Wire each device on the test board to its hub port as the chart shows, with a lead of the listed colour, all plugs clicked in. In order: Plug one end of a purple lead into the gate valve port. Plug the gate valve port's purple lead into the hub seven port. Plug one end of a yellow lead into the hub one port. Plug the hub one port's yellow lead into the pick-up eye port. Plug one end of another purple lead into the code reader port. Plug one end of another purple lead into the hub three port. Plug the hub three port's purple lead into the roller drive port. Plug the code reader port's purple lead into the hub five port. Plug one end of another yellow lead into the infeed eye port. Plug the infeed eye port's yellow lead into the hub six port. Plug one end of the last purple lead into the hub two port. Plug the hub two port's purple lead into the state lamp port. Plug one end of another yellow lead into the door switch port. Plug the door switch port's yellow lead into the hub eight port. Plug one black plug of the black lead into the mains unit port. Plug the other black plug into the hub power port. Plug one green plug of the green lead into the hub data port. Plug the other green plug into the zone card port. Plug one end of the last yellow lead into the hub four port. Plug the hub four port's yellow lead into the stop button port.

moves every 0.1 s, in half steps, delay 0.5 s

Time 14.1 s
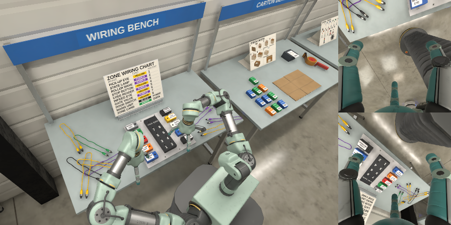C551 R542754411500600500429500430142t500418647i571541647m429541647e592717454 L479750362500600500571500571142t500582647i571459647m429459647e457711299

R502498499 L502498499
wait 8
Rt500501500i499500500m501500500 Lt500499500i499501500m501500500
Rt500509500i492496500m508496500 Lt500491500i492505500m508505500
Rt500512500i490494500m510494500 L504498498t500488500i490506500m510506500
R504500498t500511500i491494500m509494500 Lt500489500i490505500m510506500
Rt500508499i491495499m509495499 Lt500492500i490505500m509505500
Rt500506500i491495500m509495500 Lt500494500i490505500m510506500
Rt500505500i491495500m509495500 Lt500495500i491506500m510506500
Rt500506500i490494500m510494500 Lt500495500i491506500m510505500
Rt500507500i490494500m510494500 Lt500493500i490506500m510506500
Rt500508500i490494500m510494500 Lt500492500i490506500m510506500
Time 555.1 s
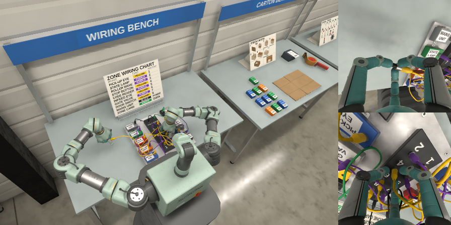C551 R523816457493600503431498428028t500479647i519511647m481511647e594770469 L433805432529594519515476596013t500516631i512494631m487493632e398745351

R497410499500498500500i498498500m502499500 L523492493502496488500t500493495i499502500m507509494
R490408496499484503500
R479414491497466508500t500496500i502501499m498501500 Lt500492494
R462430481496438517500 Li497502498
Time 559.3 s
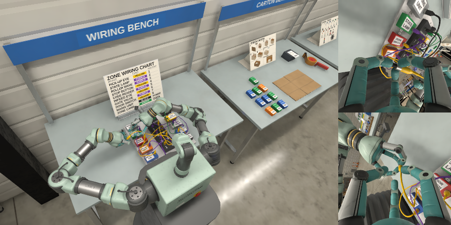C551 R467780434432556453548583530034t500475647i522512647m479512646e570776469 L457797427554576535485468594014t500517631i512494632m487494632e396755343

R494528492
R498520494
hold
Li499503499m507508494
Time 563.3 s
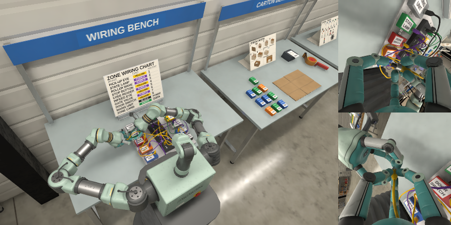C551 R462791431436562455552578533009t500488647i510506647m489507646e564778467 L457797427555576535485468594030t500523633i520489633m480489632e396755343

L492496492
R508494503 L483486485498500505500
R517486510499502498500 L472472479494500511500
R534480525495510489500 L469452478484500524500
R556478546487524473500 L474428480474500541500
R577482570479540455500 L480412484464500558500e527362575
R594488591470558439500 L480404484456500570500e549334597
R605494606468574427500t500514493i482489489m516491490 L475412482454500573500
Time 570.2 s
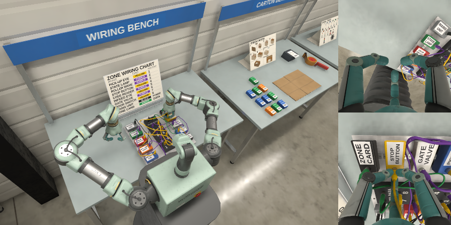C551 R525817498499600500506500400008t500488646i509506647m489506646e591759472 L444776418500600500496500600030t500523633i520489633m480489632e407716359

R501492497
R501488497
R501486497
Rt500512494i484490490m515491491
Rt500514493i482489488m518490489
Rt500516492i480488486m520489488
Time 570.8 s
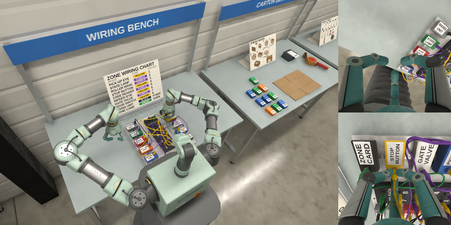C551 R525817498500600500506500400008t500488646i509506647m489506646e591759472 L444776419500600500496500600030t500523633i520489633m480489632e407716359

Rt500518490i478486484m522488485
hold
hold
Rt500515491i480488486m519489487
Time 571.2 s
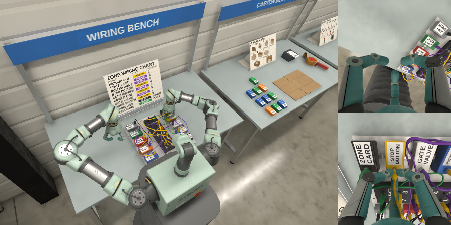C551 R525816498500600500506500400009t500488647i510506647m488506647e591759472 L444776419500600500496500600030t500523633i520489633m480489632e407716358

Rt500506496i491494493m510495494
Rt500495499i504502498m498501498
Rt500491500i509504500m494504500 L500498496
Rt500491500i509505500m493504500
Rt500494501m493504501
Rt500499500i502501500
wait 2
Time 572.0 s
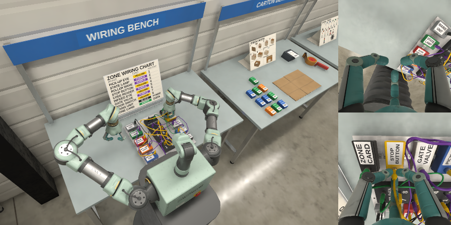C551 R525816498500600500506500400011t500487646i511506646m488507646e591759472 L444776419500600500496500600030t500523633i520489633m480489632e407716358

hold
R500498496
hold
L496498495
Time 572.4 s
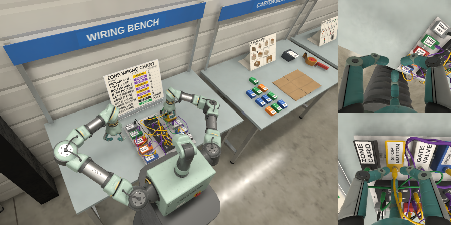C551 R525815498500600500506500400028t500478646i519511646m481511646e591758472 L444776419500600500496500600030t500523633i520489633m480489632e407716358

R499496498m500500501 L489496489
R501488497 L468496474
R501474497m501500500 L435492453
R500458496 L402492430
R498442496m501500500 L377488412
R498426496m501500500 L362488403
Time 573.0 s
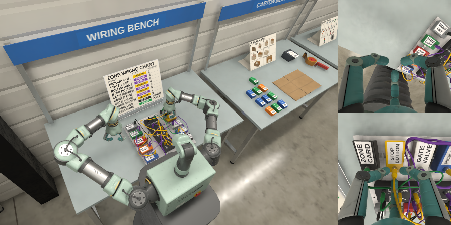C551 R525815498500600500506500400027t500479646i518511646m480511646e591758472 L444776419500600500496500600030t500523633i520489633m480489632e407716358

R498412496 L356488399
R501396497 L356488399
R501382497 L356488399
R507370501t500496500i503502500m497502499 L362490401
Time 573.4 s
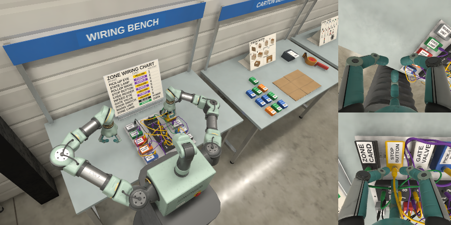C551 R525812498500600500506500400027t500479646i518511646m481511647e591756472 L434775412500600500496500600030t500523633i520489633m480489632e402717346

R517362504 L370490407
R545374514m497501500 L392492423
R582398526 L426492446
R620428539 L459494469
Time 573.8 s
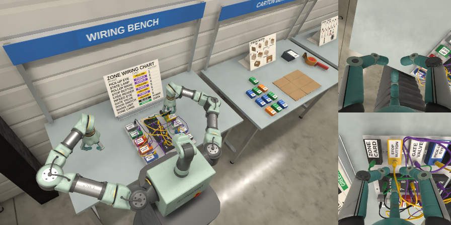C551 R525801497500600500506500400026t500479646i518510646m481511647e591750472 L415774399500600501496499600030t500523633i520489633m480489632e399719330

R646450550 L483494485
R659464555
R665468557
R661472554
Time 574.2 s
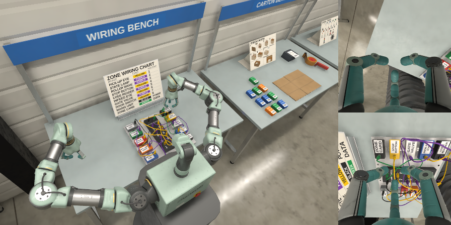C551 R528779499500600500506500400033t500475646i521512646m479512646e593735471 L393773384500600501496499600030t500523633i520489633m480489632e398723312

R651472550
R623478540
R587482527
R552490515
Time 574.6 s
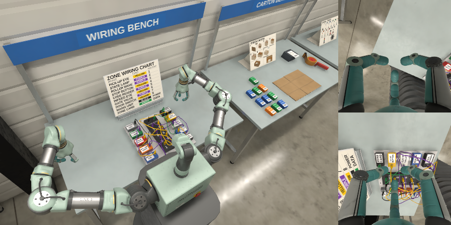C551 R549771506499600500506500400034t500475646i521512646m478512647e607730466 L389772381500600500496500600030t500523633i520489633m480489632e398723311

hold
hold
hold
R501496497
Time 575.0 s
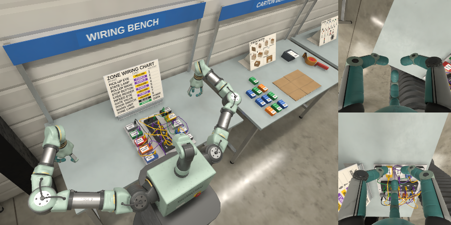C551 R571767514499600500506500400034t500475646i521512646m478512647e616728462 L389772381500600500496500600030t500523633i520489633m480489632e398723311

hold
hold
R491500495
R478504490
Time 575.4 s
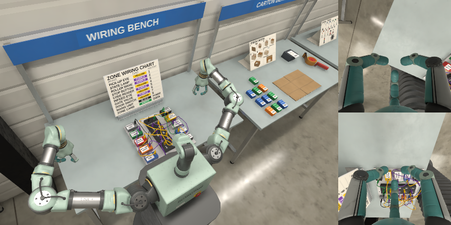C551 R575767516500600500506500400034t500475646i521512646m478512647e617728461 L389772381500600500496500600030t500523633i520489633m480489632e398723311

R445516477
R412526465
R379538453
R357544447
R346548443e420534537
R344550441e407542541
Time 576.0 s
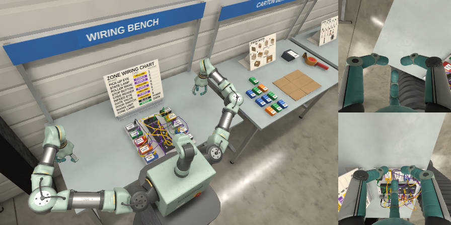C551 R573768515500600500506500400034t500475646i521512646m478512647e616728462 L389772381500600500496500600030t500523633i520489633m480489632e398723311

R351558443e405548537
R361566447
R389580457
R419590466
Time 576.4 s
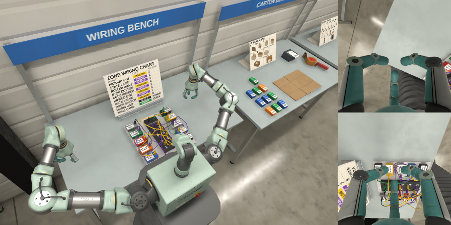C551 R556773509500600500506500400034t500475646i521512646m478512647e611731465 L389772381500600500496500600030t500523633i520489633m480489632e398723311

R452592479
R478590488
R493582494
R501574497
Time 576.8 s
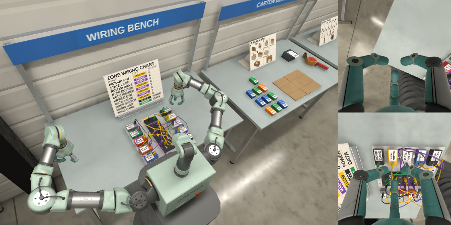C551 R533782501500600500506500400034t500475646i521512646m478512647e597737470 L389772381500600500496500600030t500523633i520489633m480489632e398722311

R504556498
R504538498
L502498499
hold
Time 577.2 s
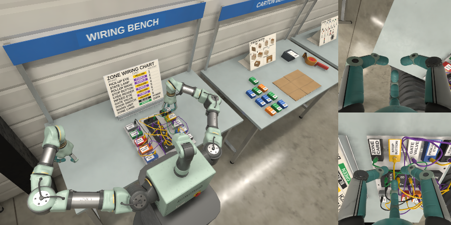C551 R525798497500600500506500400034t500475646i521512646m478512647e590748472 L389772381500600500496500600030t500523633i520489633m480489632e398722311

hold
Rm502499499
hold
hold
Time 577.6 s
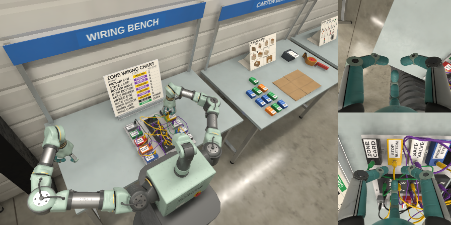C551 R525805497500600500506500400034t500475646i521512646m477513647e591752472 L389772381500600500496500600030t500523633i520489633m480489632e398722311

Rm502499500
hold
R504500500
hold
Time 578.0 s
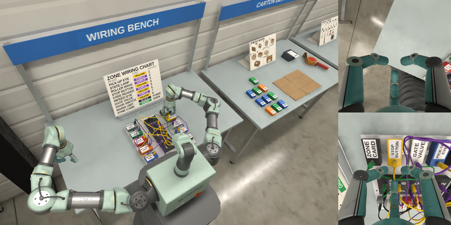C551 R525806497500600500506500400034t500475646i521512646m478513646e591752472 L389772381500600500496500600030t500523633i520489633m480489632e398722311

R505500502
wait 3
R502498499500494500500
R502498499500482500500
R502500499500454500500
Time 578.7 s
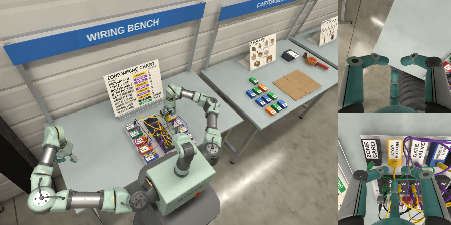C551 R525806497500600500506500400034t500475646i521512646m478513647e591753472 L389772381500600500496500600030t500523633i520489633m480489632e398722311

R502502499500426500500
R504502498500398500500
R502504499500384500500
R504510498500390500500
R504518498500408500500m501500499
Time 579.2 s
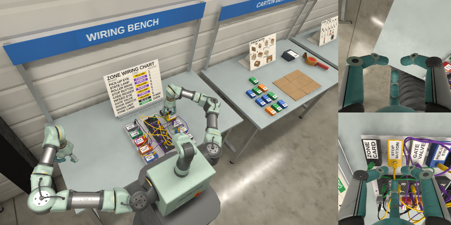C551 R525806498500600500511500401033t500475646i521512646m479513647e591752472 L389772381500600500496500600030t500523633i520489633m480489632e398722311

R502528499500438500500
R502538499
R504542498500484500500
R504540498t500503500i497498500m503499500
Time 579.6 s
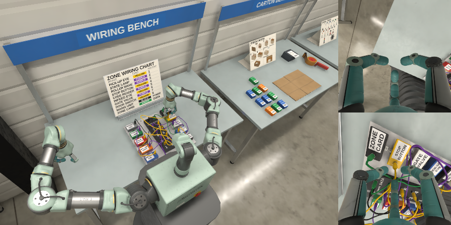C551 R525807498500600500551500414033t500475646i521512646m478512647e591750472 L389772381500600500496500600030t500523633i520489633m480489632e398722311

R504530498t500504500i496498500m503499501
R502518499t500504500i496498500m503498501
Rt500504500i496498500m503498500
Rt500504500i496498500m504497500
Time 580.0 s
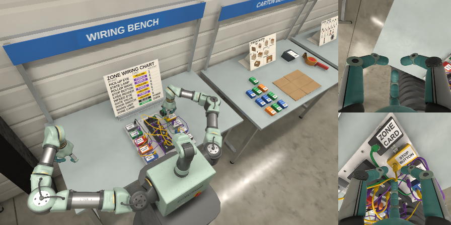C551 R525811498500600500581499442033t500475646i521512646m479512646e591751472 L389772381500600500496500600030t500523633i520489633m480489632e398722311

R501500497t500504500i496498500m504497500
Rt500504500i496497500m504498500
Rt500504500i496497500m504498500
Rt500504500i496497500m504498500
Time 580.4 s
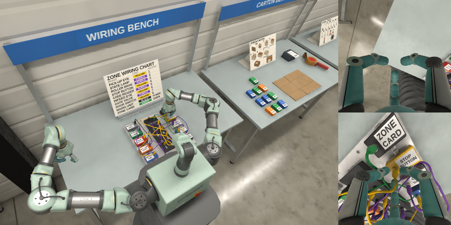C551 R525816498500600500583500444025t500479646i518510646m482511647e591753472 L389772381500600500496500600030t500523633i520489633m480489632e398722311

Rt500504501i500500499m504498500
Rt500502501i501501500m501500500
Rt500506497i490494495m509495495
Rt500511493i482490491m516491490
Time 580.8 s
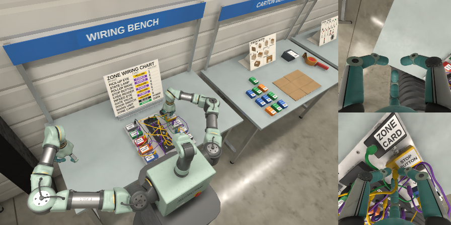C551 R525816498500600500582500443015t500484646i514508647m486508647e591753472 L389772381500600500496500600030t500523633i520489633m480489632e398722311

Rt500512493i481489490m516490490
hold
hold
Ri483491490
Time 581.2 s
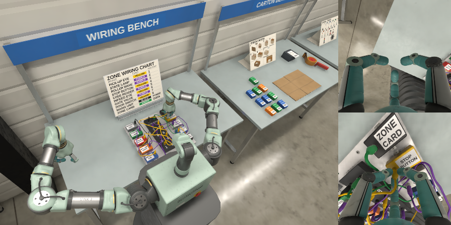C551 R525816498500600500583500443012t500487647i514508647m488507647e591753472 L389772381500600500496500600030t500523633i520489633m480489632e398722311

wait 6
R499496498
hold
hold
hold
R501496497t500512494i482490489m517491490
R501494497t500514492i480489487m519489488
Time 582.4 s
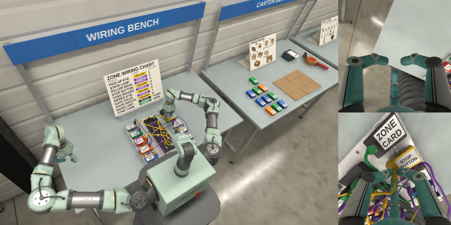C551 R525817498500600500582500443009t500488646i511506647m489506646e591753472 L389772381500600500496500600030t500523633i520489633m480489632e398722311

R501490497t500516492i478488486m521488487
R501488497t500516491i477487485m522488486
hold
Rm522488485
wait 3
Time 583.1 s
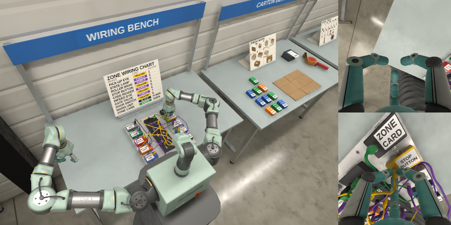C551 R525816498500600500583499444008t500488646i511506647m490506647e591753472 L389772381500600500496500600030t500523633i520489633m480489632e398722311

R499492498
R501498497
R501504497
R501506497
R501508497t500514492i480489487m519490487
R502506499t500512494i483491490m516491490
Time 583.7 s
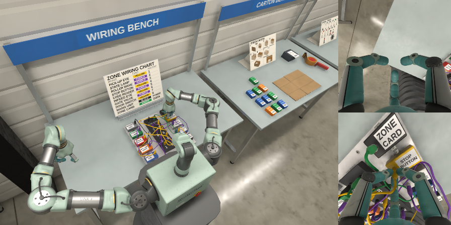C551 R525816498500600500582500443008t500488646i511506647m490506647e591753472 L389772381500600500496500600030t500523633i520489633m480489632e398722311

R502502499t500513493i481490488m518490489
R502500499t500515492i479489486m520489487
Rt500517491i477487485m522488485
hold
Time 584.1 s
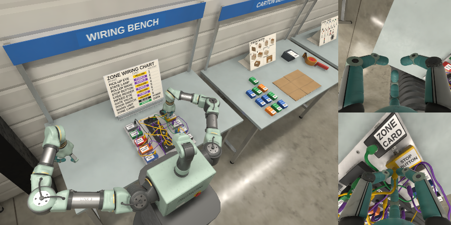C551 R525816498500600500582500443008t500488646i511506647m490506647e591753472 L389772381500600500496500600030t500523633i520489633m480489632e398722311

R501500497
hold
hold
Rt500514492i479489487m519489487
Rt500505496i490495493m509495493
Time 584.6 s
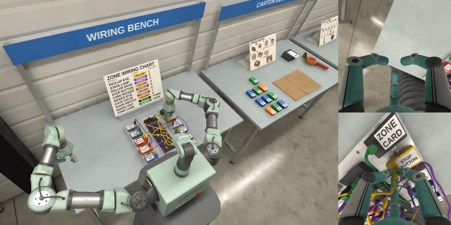C551 R525816498500600500582500443008t500488646i511506647m490506647e591753472 L389772381500600500496500600030t500523633i520489633m480489632e398722311

Rt500495500i502502499m497502499
Rt500491500i507505500m492505500
Rt500491501i507505501m492505501
Rt500492501i506504501
Ri502501500
Rm500501500
Rm501500500
hold
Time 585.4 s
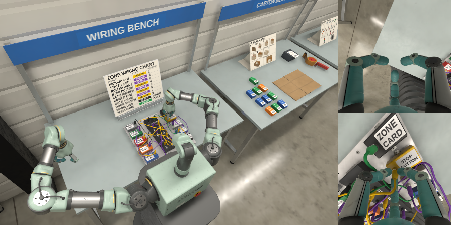C551 R525817498500600500583500444019t500482646i515509646m485508646e591753472 L389772381500600500496500600030t500523633i520489633m480489632e398722311

hold
Rt500501500
R502496499
Rt500501500
R502488499t500501500
R502476499
R502458499
R504444498
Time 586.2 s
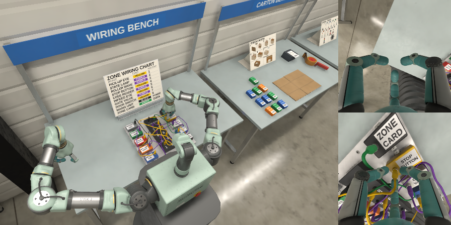C551 R525817498500600500583500443027t500478647i518511647m482511647e591753472 L389772381500600500496500600030t500523633i520489633m480489632e398722311

R502428499
R503414497
R501396497500506500500
R501380497500512500500
R507368501500526500500t500496500i503502500m496502500
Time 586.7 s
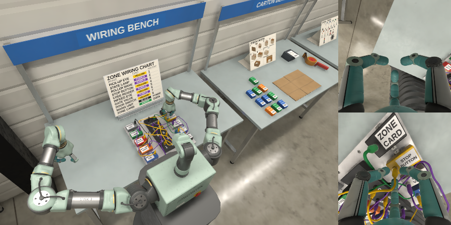C551 R525814498500600500582500443026t500479646i518511647m482511647e591752472 L389772381500600500496500600030t500523633i520489633m480489632e398722311

R519362503500540500500
R547374513500552500500
R582398525500558500500
R618424540500562500500
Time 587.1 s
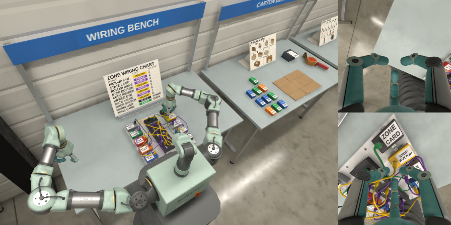C551 R525800498500600500582500443026t500479647i519511647m482511647e591742472 L389772381500600500496500600030t500523633i520489633m480489632e398722311

R644446549500564500500
R659458553500564500500
R664464556500564500500
R660466553500562500500
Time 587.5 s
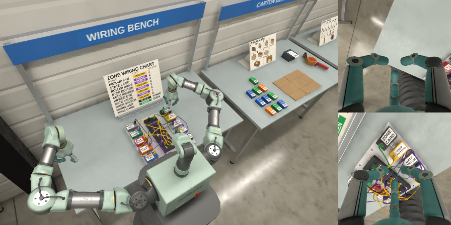C551 R528781499500600500569500427033t500475647i521512647m479513647e594732470 L389772381500600500496500600030t500523633i520489633m480489632e398722311

R651470550500558500500
R625474539500548500500
R589482528499534498500
R552488515499520498500
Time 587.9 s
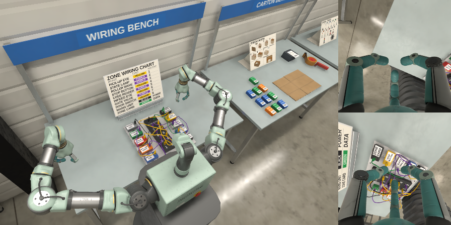C551 R546773505500600500545500410034t500475647i521512647m478513647e604729467 L389772381500600500496500600030t500523633i520489633m480489632e398722311

R525492507
hold
hold
hold
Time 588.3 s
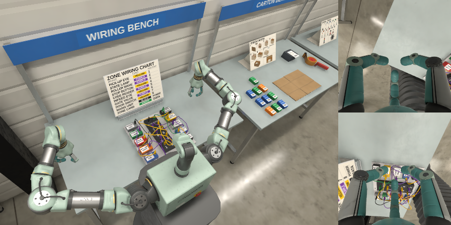C551 R569768514499600500515500401034t500475647i521513647m478513647e615728463 L389772381500600500496500600030t500523633i520489633m480489632e398722311

hold
hold
hold
hold
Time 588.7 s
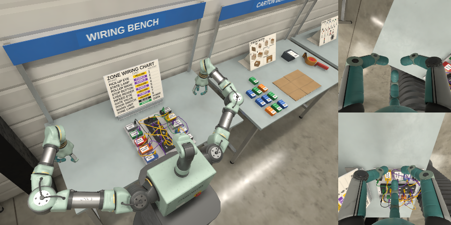C551 R576767516500600499506499400034t500475647i521513647m478513647e616727462 L389772381500600500496500600030t500523633i520489633m480489632e398722311

hold
hold
hold
hold
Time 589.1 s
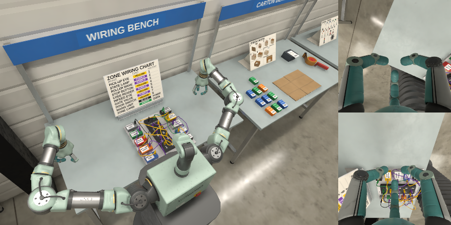C551 R576767516500600499506499400034t500475647i521513647m478513647e616727462 L389772381500600500496500600030t500523633i520489633m480489632e398722311

hold
hold
hold
hold
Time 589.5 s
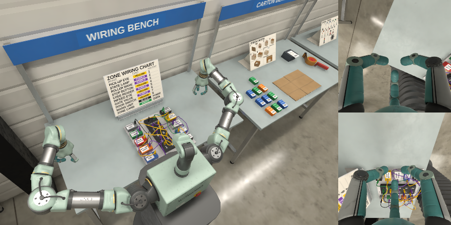C551 R576767516500600499506499400034t500475647i521513647m478513647e616727462 L389772381500600500496500600030t500523633i520489633m480489632e398722311

done
